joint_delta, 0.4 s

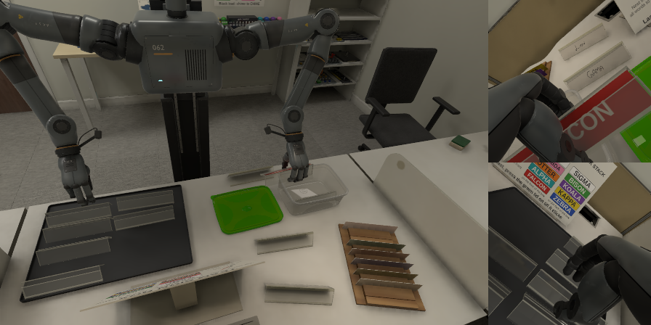R joints -34 110 -21 129 -13 -19 107, 386 -331 129, 0 1 -100, 99 16 0, 40, tips 16 19 123, 26 75 125, 6 75 124, -13 40 66. L joints 9 108 -62 133 0 -33 105, 408 355 130, -1 1 -100, -99 -11 0, 46, tips 17 6 123, 24 -56 122, 6 -56 122, -13 -54 118. Torso joints 699. Base. Camera 1024 0 814, -71 20 -68, 21 98 7

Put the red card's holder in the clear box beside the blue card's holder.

R500500500500500500500501t500500500i500500500m500500500r500500500 L514593428362183705831485t499491501i500505498m500505498r500504498 B500500500
